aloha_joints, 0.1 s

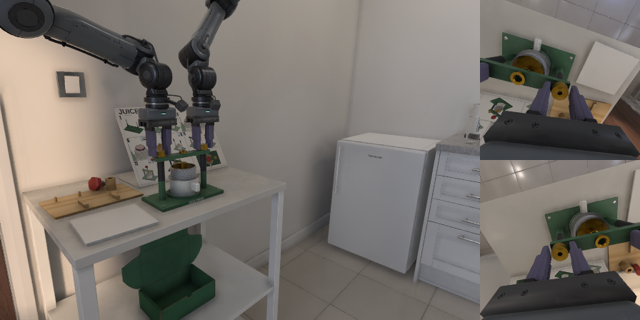R joints 76 7 -140 107 -43 -26 -173, 250 -81 160, 0 0 -100, 5 100 0, 38. L joints 36 25 -85 101 -77 -50 163, 253 75 160, 0 0 -100, -9 100 0, 38. Torso joints 748. Base. Camera -475 495 334, 68 -70 -24, -72 -70 1
[0.634, 0.443, -1.489, 1.764, -1.339, -0.878, 2.839, 0.40, 1.334, 0.119, -2.435, 1.865, -0.745, -0.459, -3.014, 0.40, 0.748, 0.000, 0.000, 0.000]

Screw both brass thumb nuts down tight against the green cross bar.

[0.634, 0.443, -1.489, 1.764, -1.339, -0.878, 2.840, 0.00, 1.334, 0.119, -2.435, 1.865, -0.745, -0.459, -3.015, 0.00, 0.748, 0.000, 0.000, 0.000]
